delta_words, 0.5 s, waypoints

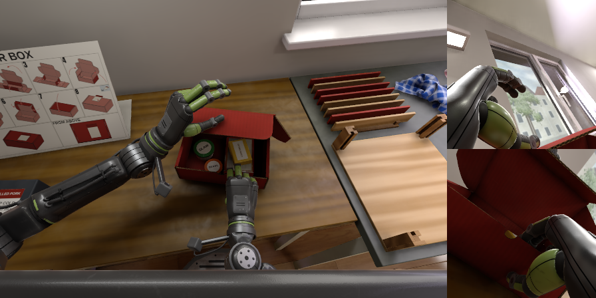R 30 560 258, 2 70 72, 1 -72 70, 30, tips 15 24 125, 24 68 125, 6 70 125, -10 40 66, -22 39 60. L -6 339 326, 87 9 48, -8 100 -4, 66, tips 13 -7 124, 24 -88 126, 6 -88 126, -10 -40 66, -21 -39 60. Base. Head 0 57. Camera 1408, 0 84 54, 100 0 0

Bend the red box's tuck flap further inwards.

R right 1 ccw 1 open 1t499500500i500501500m500500500r500500500l501500500 L right 6 down 22 near 3 tipnear 1 cw 12 tipleft 2 open 9t503509499i500499500m500500499r500500500l500500499 B499501500
